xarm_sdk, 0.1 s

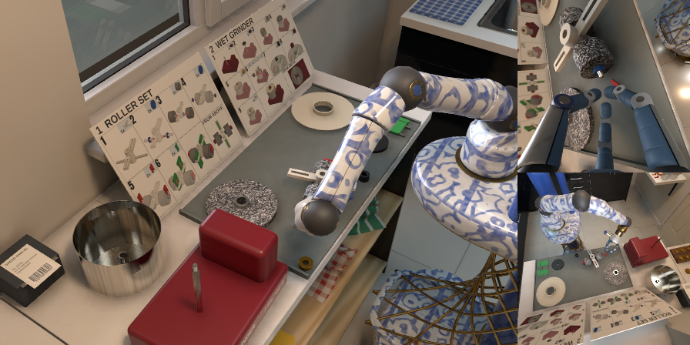R 378 375 930, 38 -60 -71, -39 59 -71, 14, tips 0 -13 147, 13 2 146, -14 12 148. Base. Camera -32 1269 1961, 39 -63 -67, -84 -54 1
arm.set_servo_cartesian([377.7, 375.0, 929.7, -135.2, -0.7, -147.2])
arm.set_gripper_position(83)
arm.move_thumb(0.0, -13.2, 146.7)
arm.move_index(12.8, 1.7, 146.0)
arm.move_middle(-14.1, 12.2, 148.3)
base.move(0.0, 0.0, 0.0)

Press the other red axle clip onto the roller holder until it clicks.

arm.set_servo_cartesian([378.0, 376.5, 932.3, -135.1, -0.7, -147.2])
arm.set_gripper_position(103)
arm.move_thumb(0.0, -13.1, 146.7)
arm.move_index(15.8, 9.7, 147.0)
arm.move_middle(-13.3, 12.1, 148.3)
base.move(0.0, 0.1, 0.0)
